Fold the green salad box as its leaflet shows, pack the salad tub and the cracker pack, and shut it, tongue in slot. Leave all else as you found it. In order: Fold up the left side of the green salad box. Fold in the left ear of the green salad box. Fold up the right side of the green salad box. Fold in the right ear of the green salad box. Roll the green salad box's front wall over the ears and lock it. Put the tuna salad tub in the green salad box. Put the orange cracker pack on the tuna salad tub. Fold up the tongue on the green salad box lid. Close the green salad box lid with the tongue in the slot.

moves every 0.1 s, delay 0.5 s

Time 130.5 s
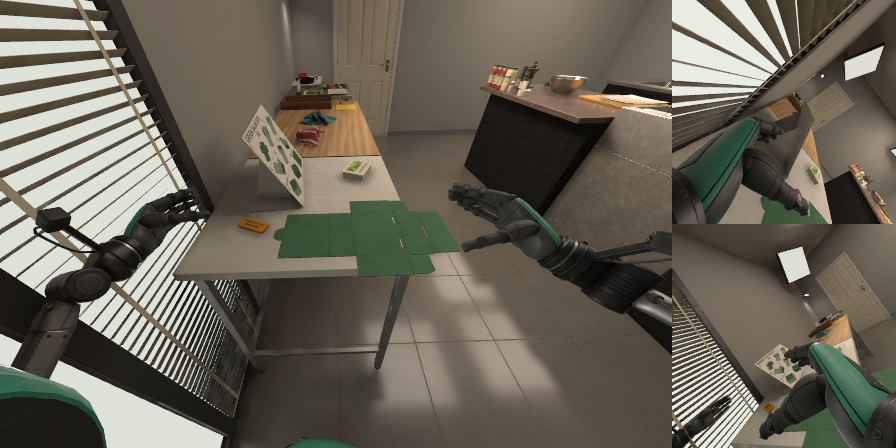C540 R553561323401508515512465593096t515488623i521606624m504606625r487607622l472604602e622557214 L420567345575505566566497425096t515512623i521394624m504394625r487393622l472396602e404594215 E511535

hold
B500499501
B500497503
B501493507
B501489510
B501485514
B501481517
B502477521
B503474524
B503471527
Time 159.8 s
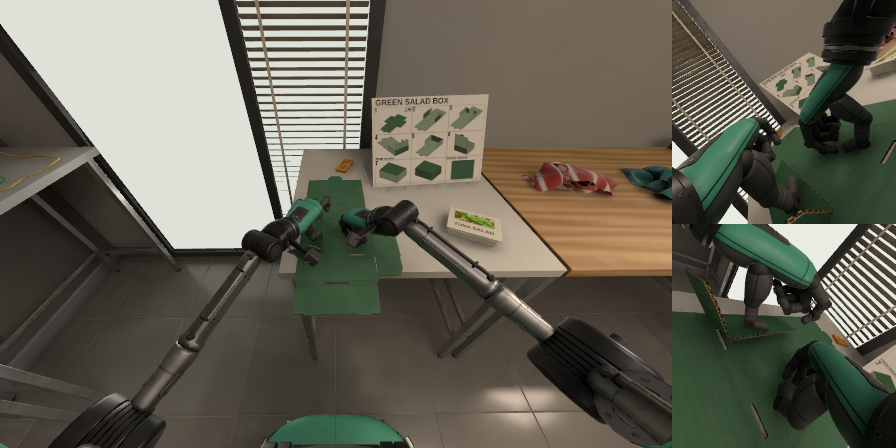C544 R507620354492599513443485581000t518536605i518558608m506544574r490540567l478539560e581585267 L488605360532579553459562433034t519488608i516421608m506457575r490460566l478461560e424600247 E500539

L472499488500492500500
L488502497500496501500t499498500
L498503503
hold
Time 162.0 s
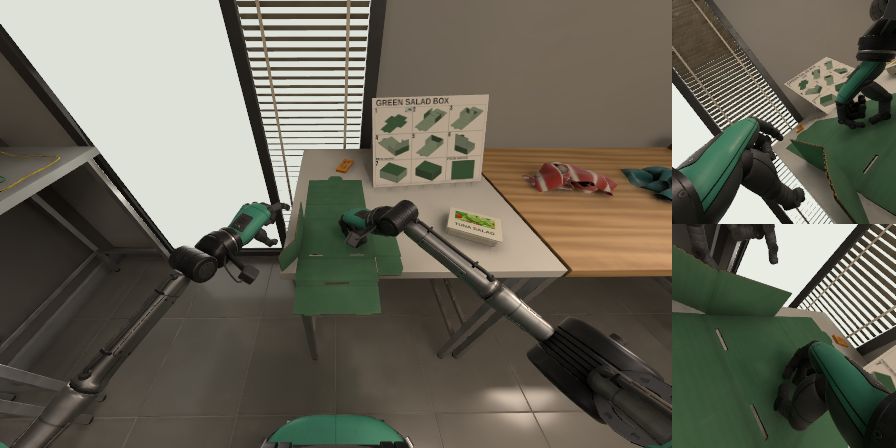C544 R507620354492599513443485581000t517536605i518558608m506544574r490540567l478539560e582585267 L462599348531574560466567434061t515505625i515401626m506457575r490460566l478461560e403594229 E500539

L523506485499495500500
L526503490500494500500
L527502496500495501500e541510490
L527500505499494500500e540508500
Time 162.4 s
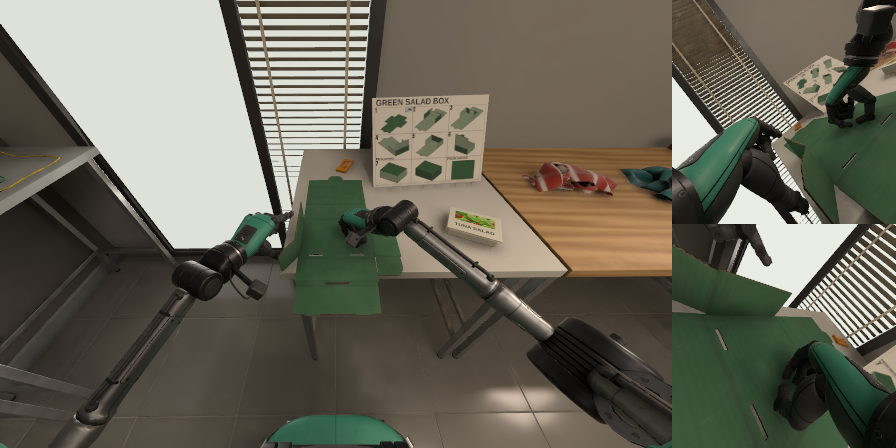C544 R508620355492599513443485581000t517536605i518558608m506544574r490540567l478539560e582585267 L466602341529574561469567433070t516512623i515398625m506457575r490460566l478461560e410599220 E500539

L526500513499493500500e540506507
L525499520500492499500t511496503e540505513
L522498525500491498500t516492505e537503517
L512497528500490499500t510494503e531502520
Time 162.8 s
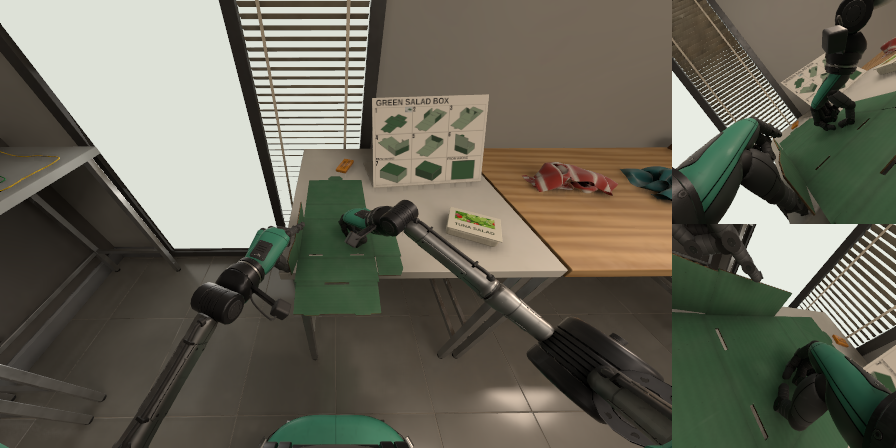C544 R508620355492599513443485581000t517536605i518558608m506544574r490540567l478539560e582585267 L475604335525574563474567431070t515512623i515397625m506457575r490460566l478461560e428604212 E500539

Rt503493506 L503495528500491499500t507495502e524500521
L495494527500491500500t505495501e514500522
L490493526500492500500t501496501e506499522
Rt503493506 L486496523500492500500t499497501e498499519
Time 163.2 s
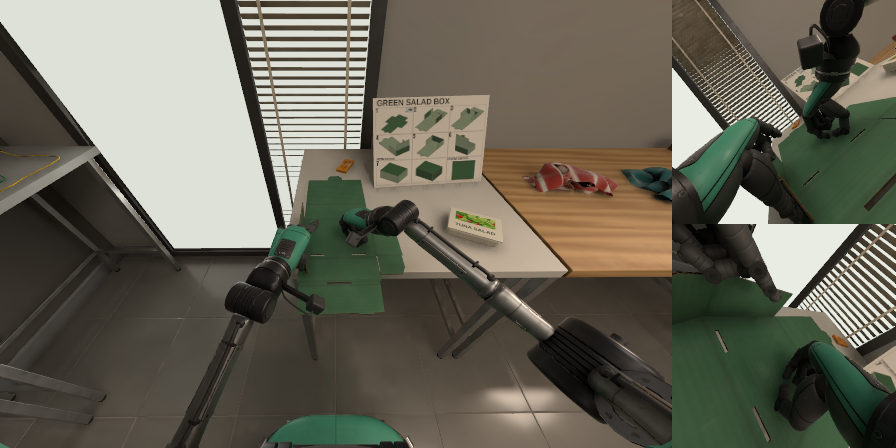C544 R508620355492599513443485581000t517536605i518558608m506544574r490540567l478539560e582585267 L484603340518575564480567428073t513515622i515397625m506457575r490460566l478461560e442606217 E500539

L483499520500493500500t497498500e493499516
L483502515500494500500t497499500e488500513
L485502512500496500500t496499500e486500510
L490502507t496500499e490500506
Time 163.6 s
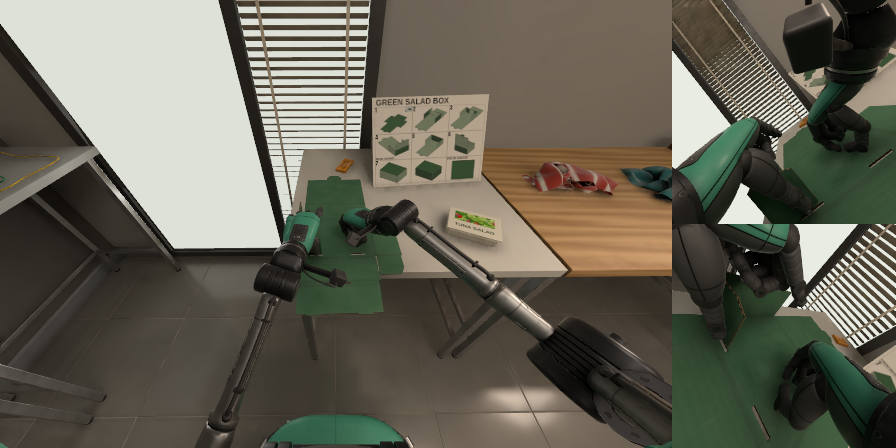C544 R508620355492599513443485581000t517536605i518558608m506544574r490540567l478539560e582585267 L484601350510575566490567426069t521511624i515397625m506457575r490460566l478461560e448606226 E500539

Rt503492506 Lt496500499e496500502
Lt496501499
Lt497500500
Lt497498500
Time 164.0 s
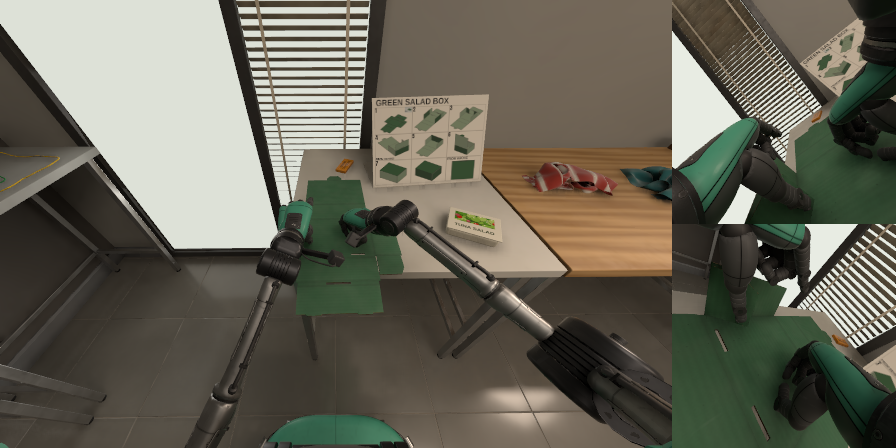C544 R508620355492599513443485581000t517536605i518558608m506544574r490540567l478539560e581585267 L479600356504575567496567426068t520510624i515397625m506457575r490460566l478461560e446606231 E500539

L501501502t498497501
L506496500e496499503
L511490498e492499507
L512482496e486498511
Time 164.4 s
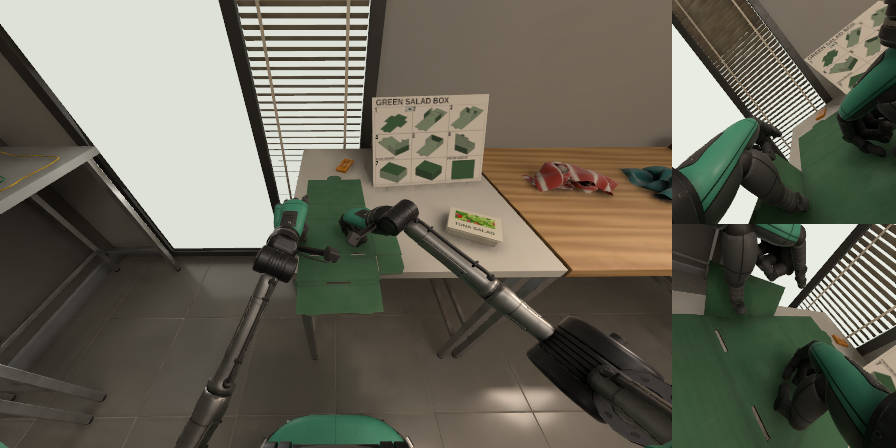C544 R508620355492599513443485581000t517536605i518558608m506544574r490540567l478539560e581584267 L476600357503574567498567426068t516510623i515397625m506457575r490460566l478461560e443606232 E500539

L510476494t499500499e481497516
L506468493e476494522
L503466494t500501499e476492524
L501476497t501504500e484494518
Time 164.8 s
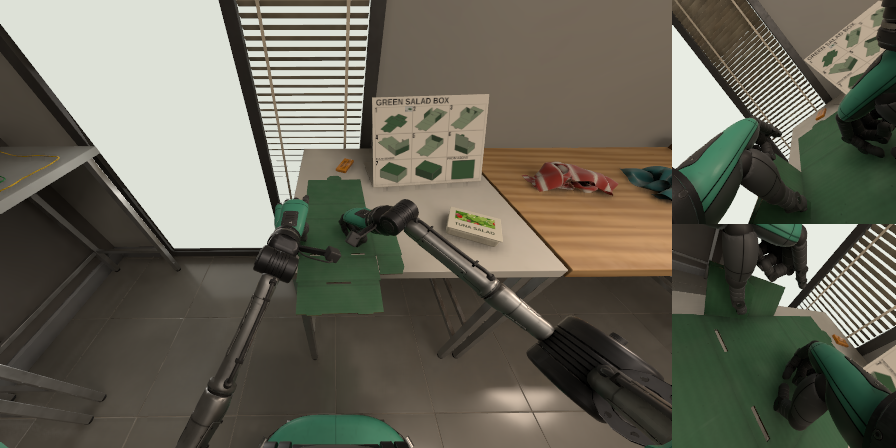C544 R508620355492599512443485581000t517536605i518558608m506544574r490540567l478539560e581584267 L478599357503574567498567426067t515508624i515396624m506457575r490460566l478461560e442605233 E500539

Rt503493505 Lt501504500e494497508
hold
hold
Lt500501500
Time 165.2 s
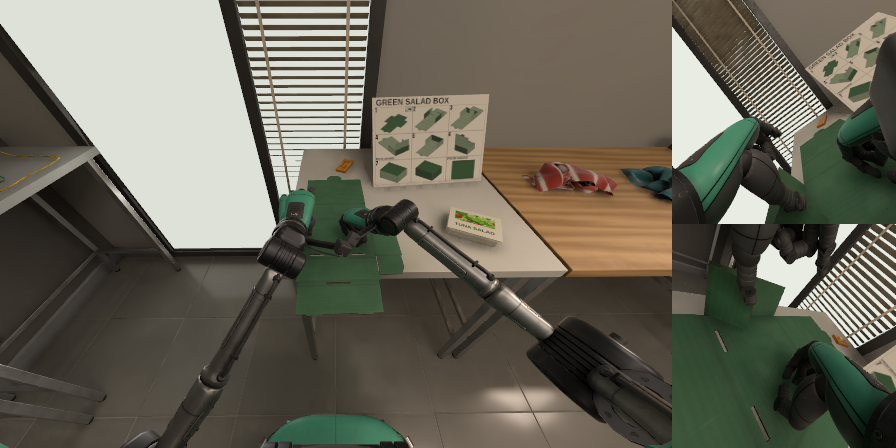C544 R508620355492599512443485581000t517536605i518558608m506544574r490540567l478539560e581584267 L481589354503574567498567426066t514508623i515396624m506457575r490460566l478461560e436604238 E500539

hold
hold
L491501506500507500500
L482500509500514500500
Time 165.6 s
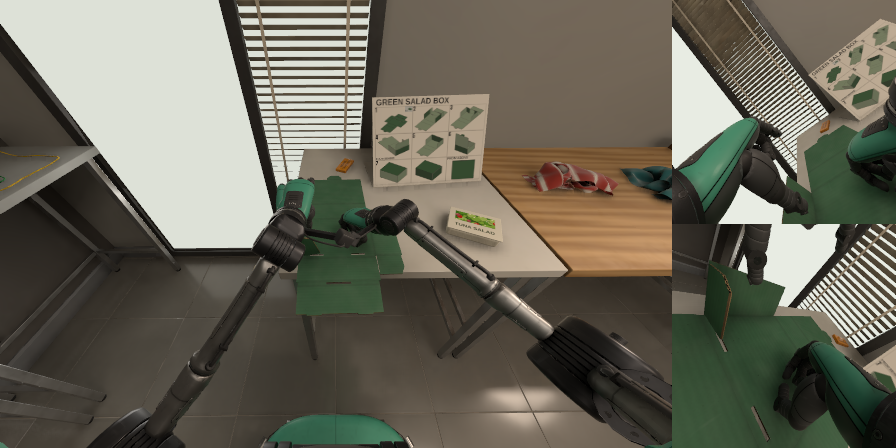C544 R508620355492599512443485581000t517536605i518558608m506544574r490540567l478539560e581584267 L482583352503574567498567426070t515511623i515396624m506457575r490460566l478461560e432603243 E500539

Rt503493504 L475499511500518500500
L475499511500519500500
Rt503494504 L476499511500519500500
L477499511500518499500
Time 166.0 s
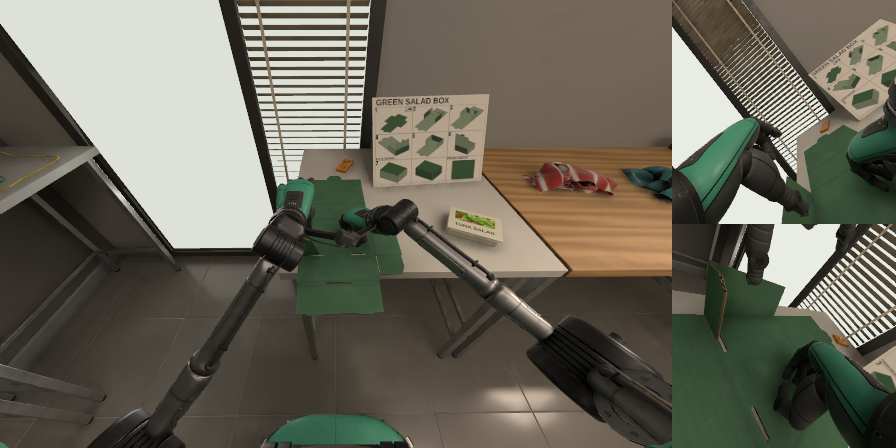C544 R508620355492599512443486581000t517536605i518558608m506544574r490540567l478539560e581584267 L482583352504574567497567426071t515513623i515396624m506457575r490460566l478461560e429602243 E500539

L479502511499517499500
L481508511499514499500
L486520511500508500500
Rt503495503 L495530510
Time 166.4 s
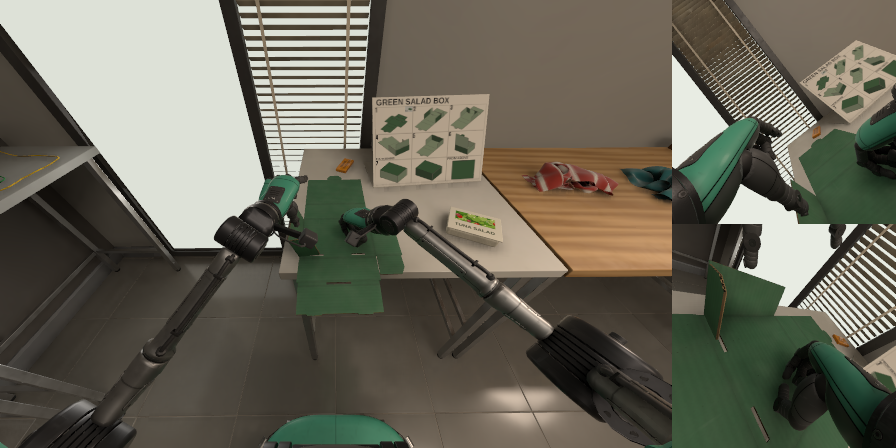C544 R508620355492599512443486581001t517535604i518558608m506544574r490540567l478539560e582584267 L475583355517574565481567428071t515513623i515396624m506457575r490460566l478461560e413596245 E500539

L505527507
L513516505
L517506503
Rt504496503 L519503502
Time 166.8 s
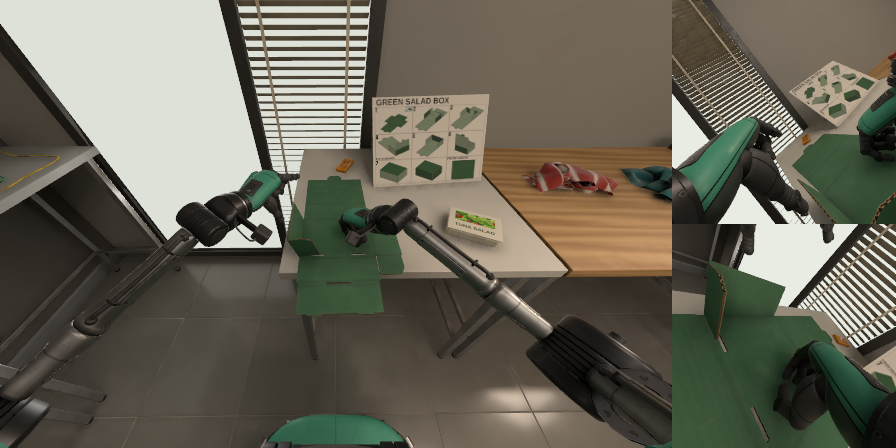C544 R508620355492599512443486581001t517535604i518558608m506544574r490540567l478539560e582584267 L467585359533575558464567435071t515513623i515396624m506457575r490460566l478461560e392580249 E500539

L519501502
Rt504496502 L519501502
Rt502497503 L512501502
Rt501499502i500498499r500500499 L503501501
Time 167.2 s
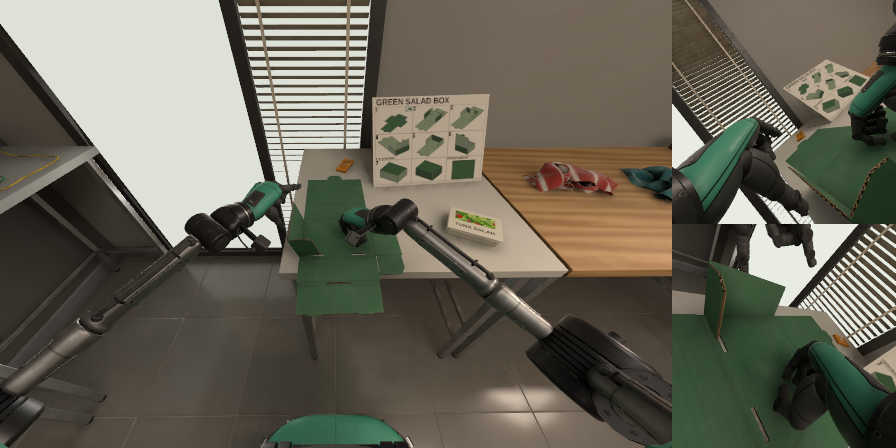C544 R508620355492599512443486581001t517535604i518558608m506544574r490540567l478539560e581584267 L469593361533574558463567436071t515513623i515396624m506457575r490460566l478461560e396584249 E500539

Rt501502501i501495498m500500497r500500497l501500498 L487499499
Rt501505499i501493496 L476495497499502500500
Ri501495498m500500497r500500497l501500497 L477486495498508501500
R499515500t501498503i499505502m500500502r500500502l500500501 L487477494497513502500
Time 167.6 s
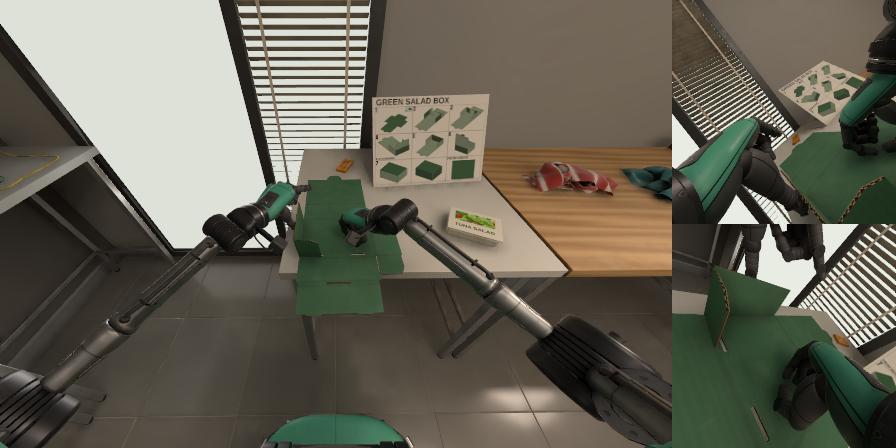C544 R508620355492599512443486581000t517535604i518558608m506544574r490540567l478539560e581584267 L477593361533574558463567436071t514513623i515396624m506457575r490460566l478461560e402587251 E500539

Rt502497505r500500502 L493475495496515502500
Rt502496505 L494477495496514502500e473443513
Rt502496506i499503502m500500501 L494482497497512502500e484461508
Rt502496506 L497489499e493481503
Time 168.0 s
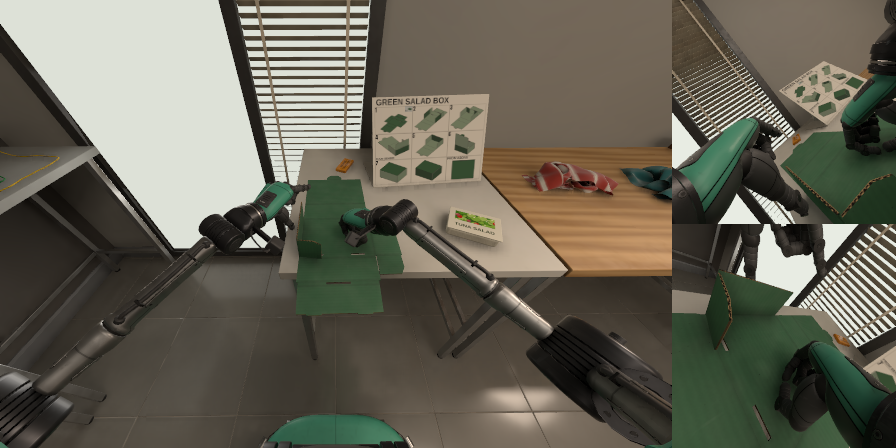C544 R508620354493599512443486581000t516538603i519553605m506543572r490540564l479539558e581585267 L471592360534575557461566436071t515513623i515396624m506457575r490460566l478461560e393580251 E500539

Rt502495507
Rt503495507i500502502
Rt503494507
R499517500
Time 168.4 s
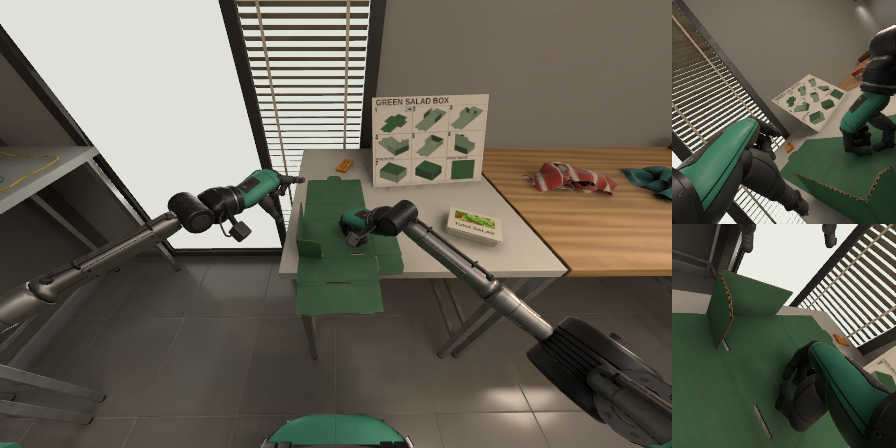C544 R508620354492599512443486581000t516537603i519558607m506543574r490540566l479539559e581585267 L469582356542578546447562442071t515513623i515396624m506457575r490460566l478461560e382559255 E500539

R499516500i499501501 L501502503499500500500t500498501i499502501
R499505500t503493507 L510506502495499503500t500493502i499507501
R499490500 L521511502490496507500t500488501i500512501
R503479500499498500500t503492507 L528513502487493511500t500487501i500513497e519508524
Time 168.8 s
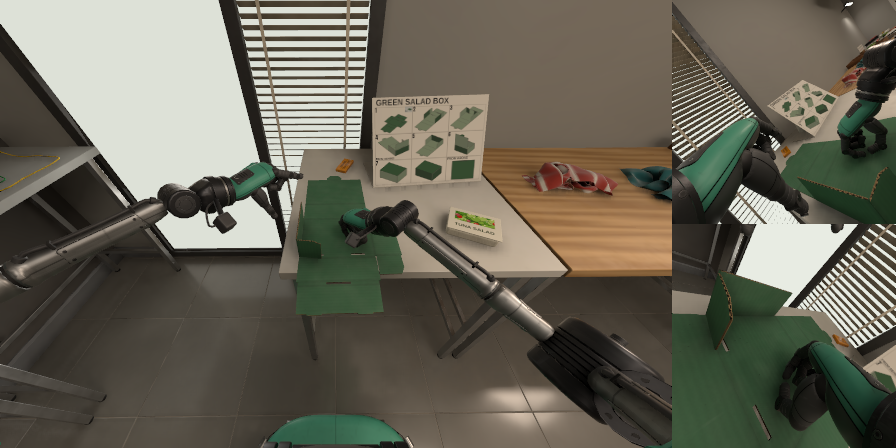C544 R508620354492599513443485581000t517537604i518559608m506543574r490540566l479539559e582585267 L468580355543579544444561444071t515513623i515396624m506457575r490460566l478461560e381557256 E500539

R510473499500495500500t501496502i500499499 L530512502486491512500t500490500i500511492
R519477499500489500500t498503497 L529514500487492512500i500511485
R526486499500484500500t498505495 L528521499486493512500t500498497i501510485
R531491501499482500500 L526527501486494512500t501495493i502510491
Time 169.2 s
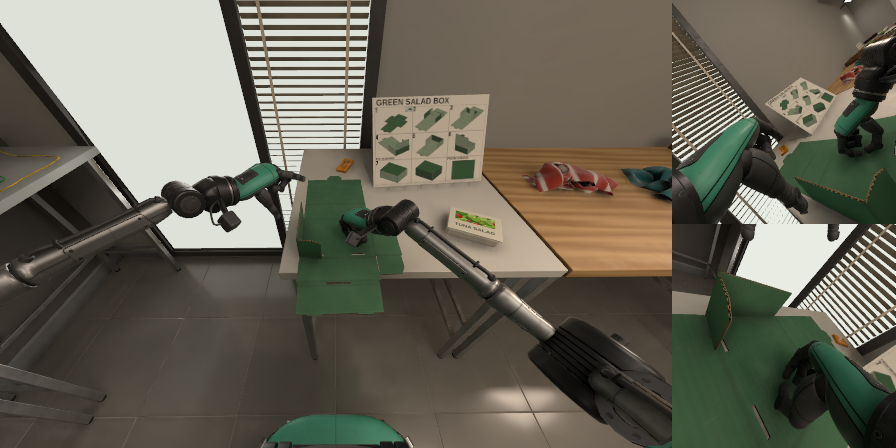C544 R508618353492599511443486581002t519534609i518559609m506543574r490540566l479539559e582584266 L472583354539584539443555439062t515507624i515404626m506457575r490460566l478461560e384559258 E500539

R531493501499481500500 L524533502485495511500t501489485i502510497
R531492501499481500500 L517537501489497508500t500489484i501510500
R531492501499481500500 L508538500495498504500t500490489i501512500
R529497502499481499500 L502528498t501491495i501511500
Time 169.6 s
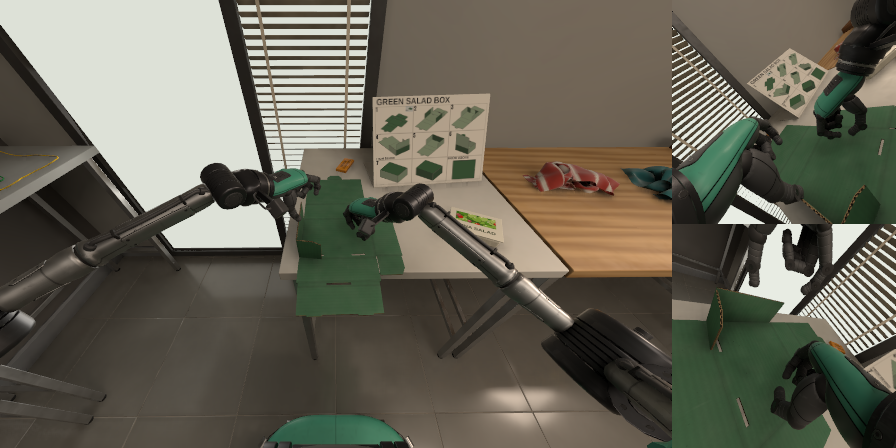C544 R513610353491599511435486575004t519532610i518559608m506543574r490540566l479539559e586581267 L482588354522593528443535426043t515496625i515419614m506457575r490460566l478461560e391562267 E500539

R526502504500481499500 L500512499500500500500t502490498i501506499
R524507505500481500500 Lt502490499i501504499
R523508506500482500500 Lt501492500i500502500
R516506504500487500500 Lt500491500
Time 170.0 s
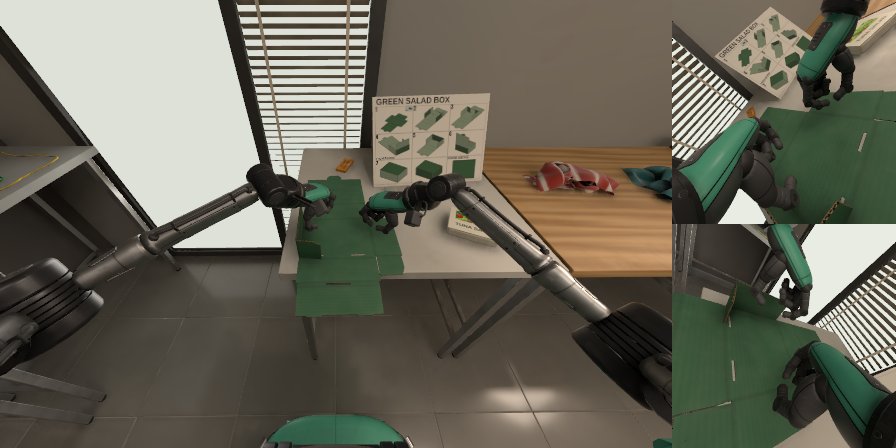C544 R527607353489599507416487553001t518535607i518559608m506543574r490540566l479539559e594574267 L489604354508599511445513418023t516483608i517434608m506457574r490460566l478461560e405566276 E500539

Lt499500499i500503499m500500499l501500499
R500500500 L499499499t500502500i500501500m500499500l501500500
Lt500498500m500499500
Rt500497500i500503500 Lt500497500i500499500m500500501
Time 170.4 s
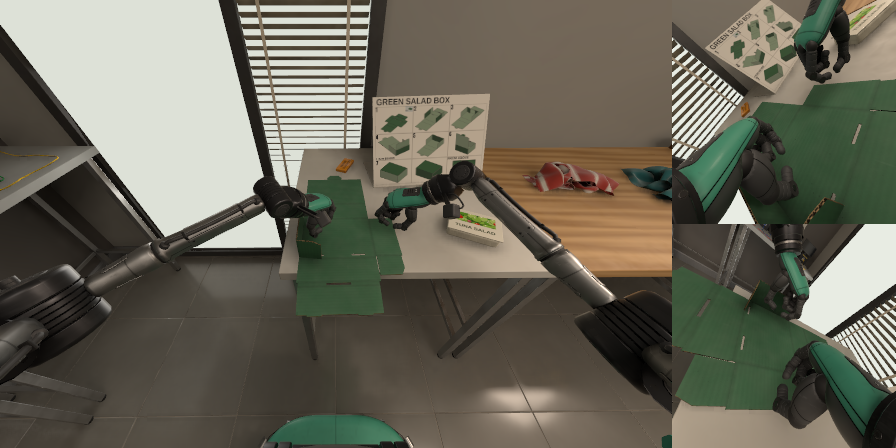C544 R537608355487599504405487529001t518535607i518559608m506543574r490540566l479539559e593571271 L490607354508599511445513418007t518471606i518441608m506457574r490460566l478461560e406567276 E500539

R499508501500499500500t499492500i499508500 L499507500t500496500
R497517501t499487500i498513499 L498515499t501496498i501505498m500500499r500500499l500500499
R497516500t498486501i498516500 L497521498501499500500t500501500i499500500m500500499r499500500l500500499
R498507500t498489502i498513501 L497520497t500499499i500502499e498505495
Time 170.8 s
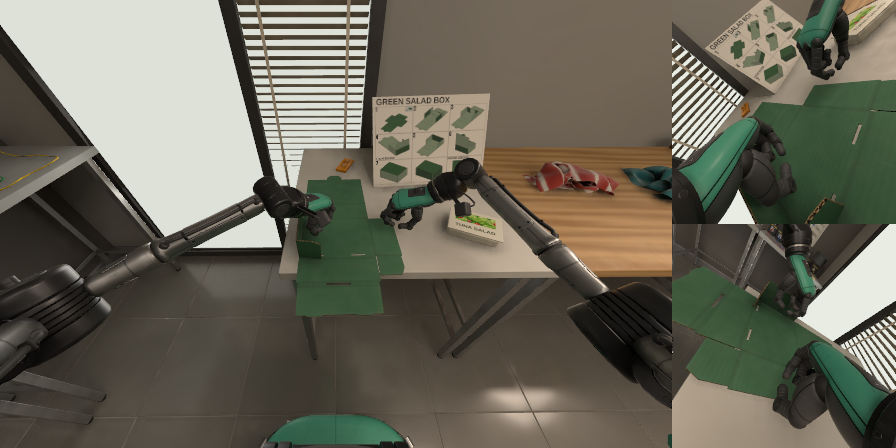C544 R539609356487599503404487524001t518535607i518559608m506543574r490540566l479539559e592571272 L489607354508599511445513418005t517470606i518442608m506456574r490460566l479461560e406567276 E500539

Rt499492501 L498514497t500500501i500497501m500500501r500500501l500500501
Li500498501
hold
hold
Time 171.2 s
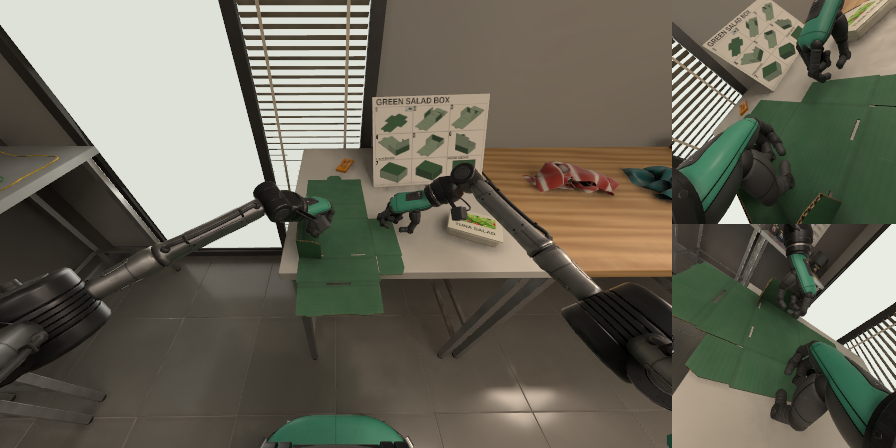C544 R538613356487599503404487523016t517525607i517569608m506543574r490540566l479539559e590572272 L489610354508599511445513418000t518464605i519444607m506456574r490460566l479461559e405568275 E500539

hold
hold
L501499499
L501498497
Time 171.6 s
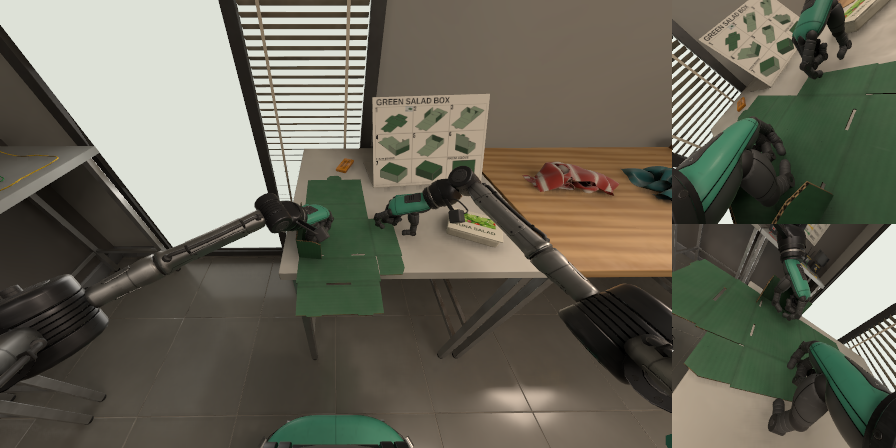C544 R538614356487599503404487523031t516515608i516579609m506543574r490540566l479539559e590572272 L488615353508599512446514417001t518465606i519441608m506456574r490460566l479461560e405570274 E500539

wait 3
L501504503
L503508505
L503510504
L501508501
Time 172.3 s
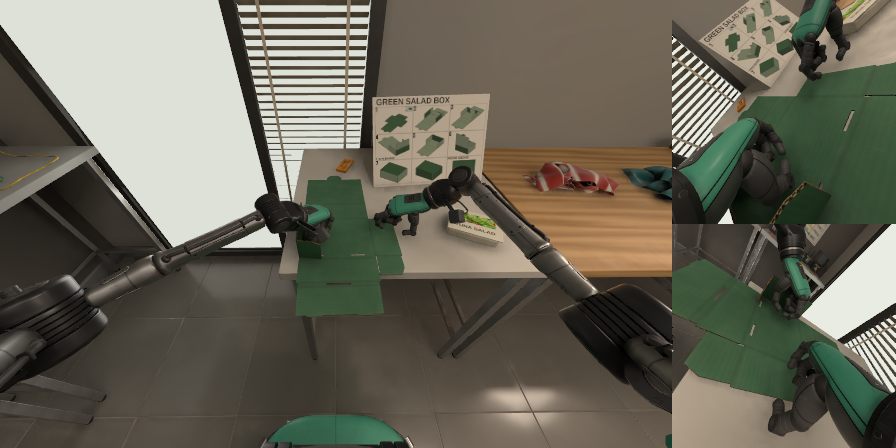C544 R538614356487599503404487523031t516515608i516579609m506543574r490540566l479539559e590572272 L489615352508599512446514417001t518465606i519441608m506456574r490460566l479461560e405570273 E500539

L500505500
hold
L499502500499500501500
hold
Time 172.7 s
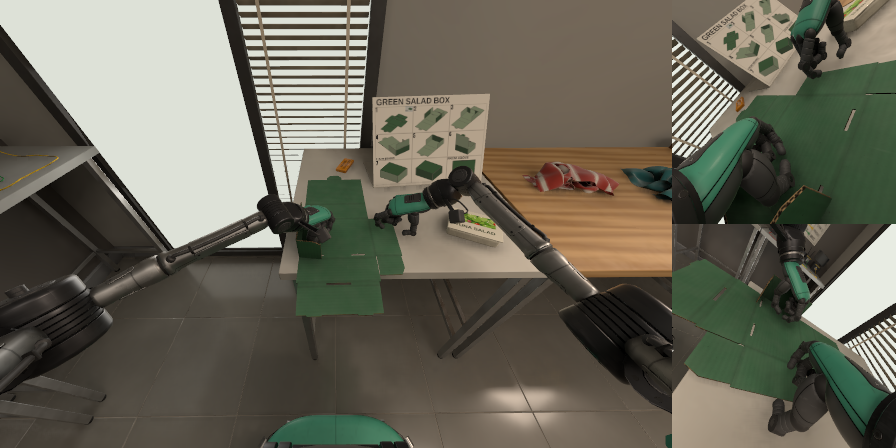C544 R538614356487599503404487523031t516515608i516579609m506543574r490540566l479539559e590572272 L489617354508599512446514417001t518465606i519441608m506456574r490460566l479461560e406570274 E500539

hold
L500502500t499502502
R500500500 L500504500
L500507500
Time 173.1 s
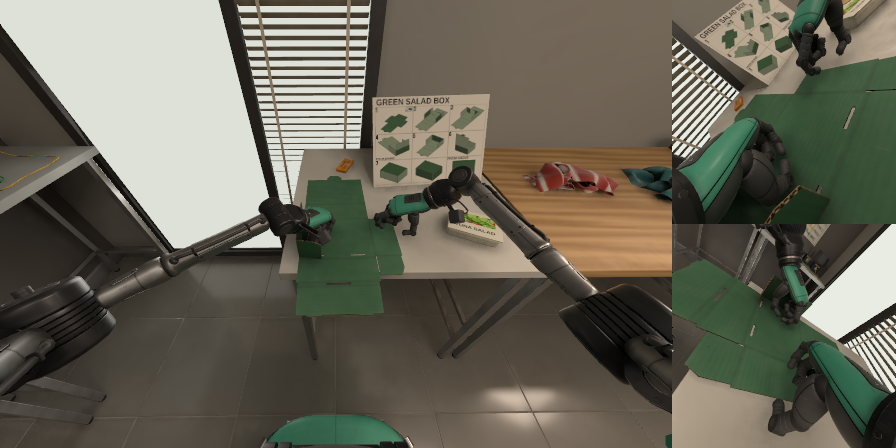C544 R538614356487599503404487523031t516515608i516579609m506543574r490540566l479539559e590572272 L489618354508599512446514417000t518464605i519441608m506456574r490460566l479461560e407571274 E500539

L499510500500500500500
L499512500
L499513500
L499514501t500503504
hold
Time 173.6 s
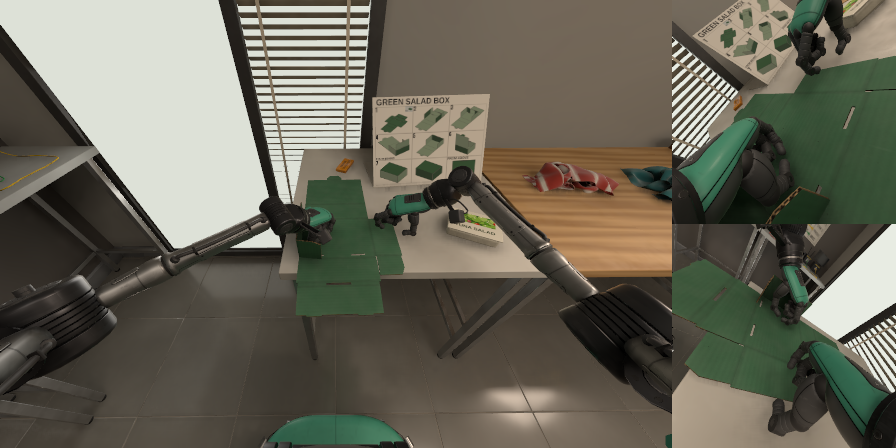C544 R538614356487599503404487523031t516515608i516579609m506543574r490540566l479539559e590572272 L489618354507599511445514417000t517464605i519441608m506456574r490460566l479461560e407571274 E500539

Lt501504505
Li499500500
hold
R501502503 Lt501504506
R502507504 L499515501t501505506
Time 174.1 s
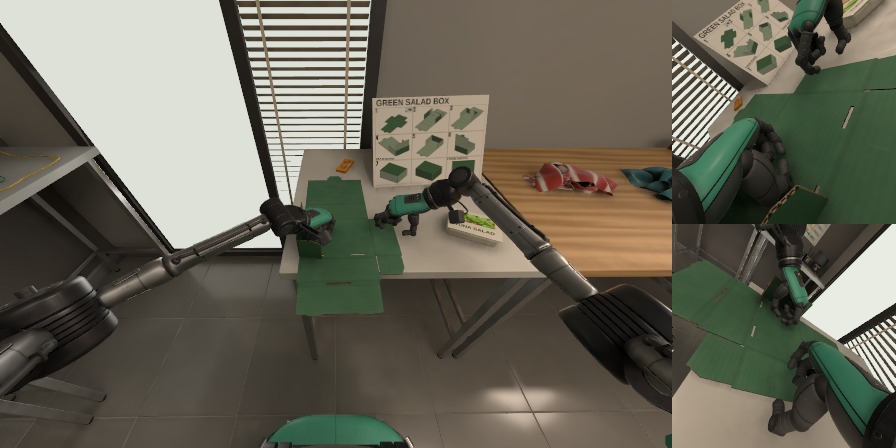C544 R538614356487599503404487523031t516515608i516579609m506543574r490540566l479539559e590572273 L490619355508599512445514417000t517463604i518441608m506456574r490460566l479461560e407571275 E500539

R503512505
R502511504 Lt502505507
Lt502506507
R501502503
L499516500
R501502503
R500503502 Lt502507507
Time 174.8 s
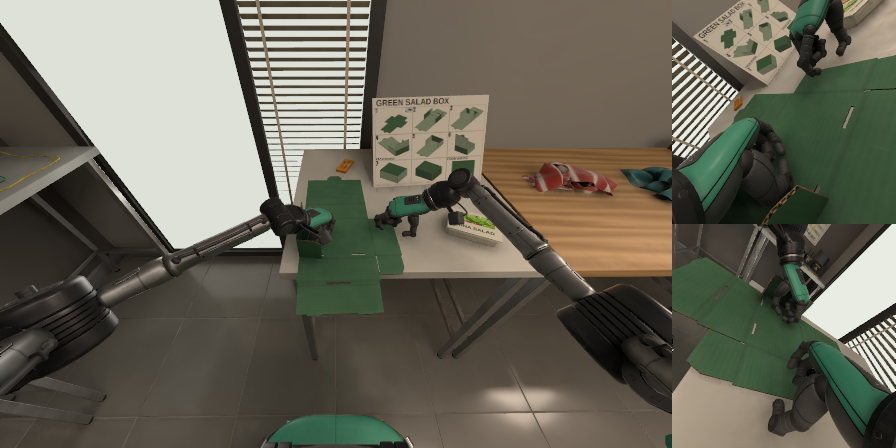C544 R539617357487599503404487523031t516515608i516579609m506543574r490540566l479539559e589573273 L490619355508599512445514417000t517463605i518441608m506456574r490460566l479461560e407571275 E500539

R500505502
R500506502
R500507503 Lt502508507
R500507503
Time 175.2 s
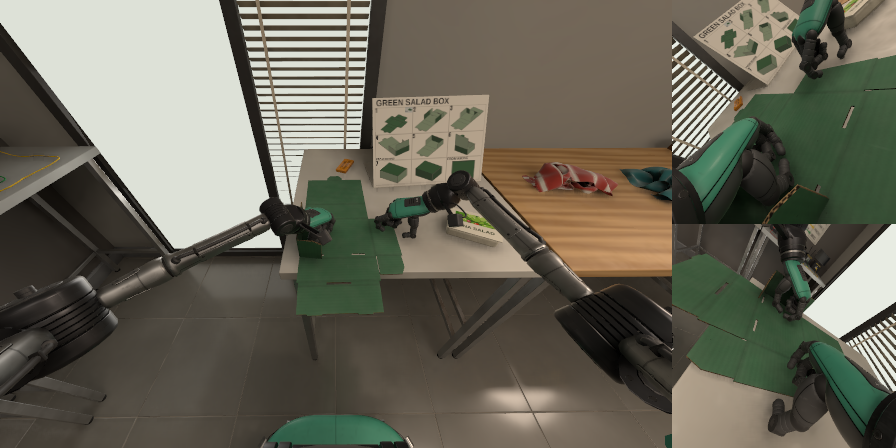C544 R539617357487599503404487523031t516515608i516579609m506543574r490540566l479539559e589573273 L489619355508599512445514417000t517463605i518441608m506456574r490460566l479461560e407571275 E500539

R500506503
R500501502
R500501502 Lt502509507
hold
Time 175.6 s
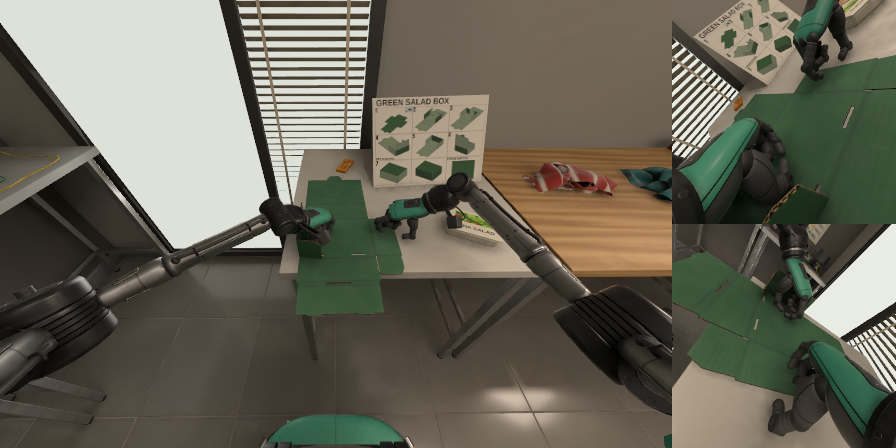C544 R539619357487599503404487523031t516515608i516579609m506543574r490540566l479539559e589574273 L489619355508599512445514417000t517463605i518441608m506456574r490460566l479461560e407571275 E500539

hold
hold
Lt502509507
hold
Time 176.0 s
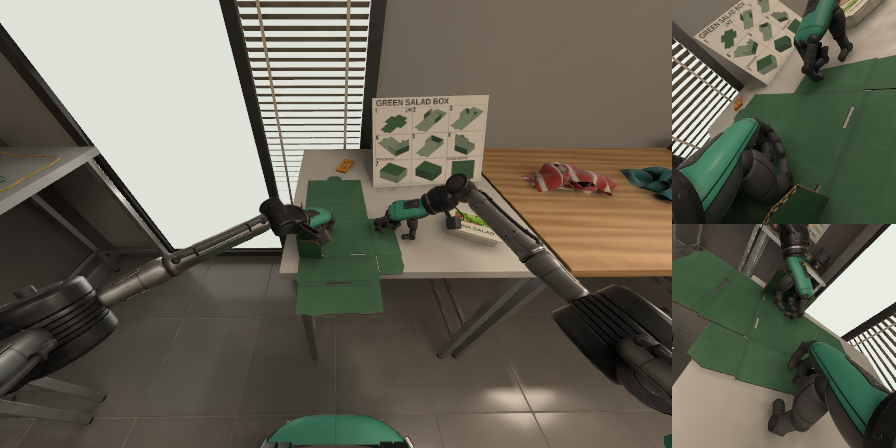C544 R539619357488599503404487523032t516515608i516579609m506543574r490540566l479539559e588574273 L489619355508599512445514417000t518463605i518441608m506456574r490460566l479461560e407571275 E500539

R498502502
R497502502
Lt502510507
hold
Lt502509506
Lt502509506
R499502502t499499500
R498502502
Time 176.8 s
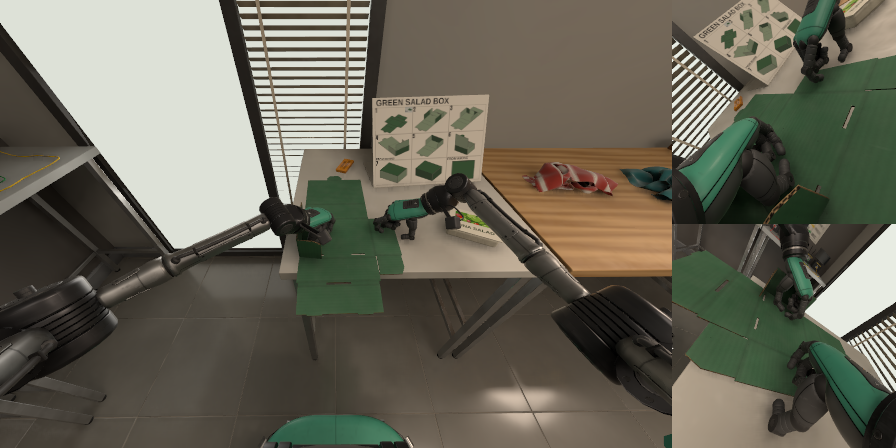C544 R538619357487599503404487523032t516515608i516579609m506543574r490540566l479539559e588574273 L489619355508599512445514417000t518464605i518441608m506456574r490460566l479461560e407571275 E500539

R497502502
R497502502
R497502502 Lt501508505
R497502502t501500500
R497502502 Lt501507505
R497502502
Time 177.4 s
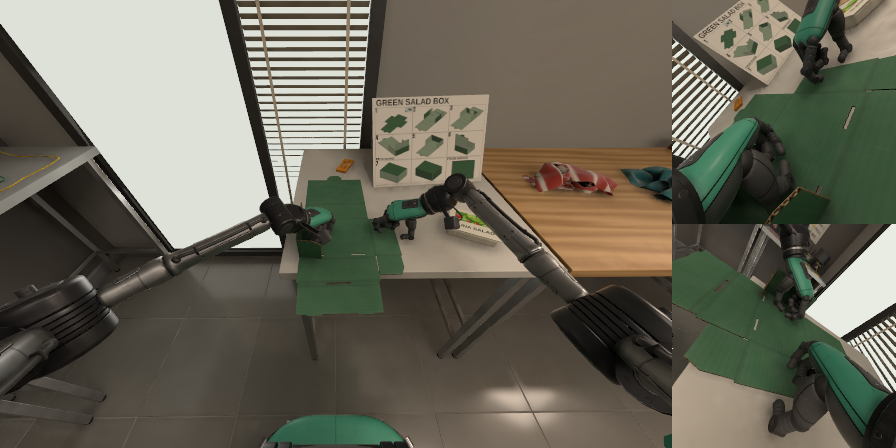C544 R537619357487599503404487523032t515514608i516579609m506543574r490540566l479539559e588574273 L490619355508599512445514417001t518465605i518441608m506456574r490460566l479461560e407571275 E500539

R497502501 Lt502506504
R496502501t501501500
R497502502
R497502502 Lt502506503
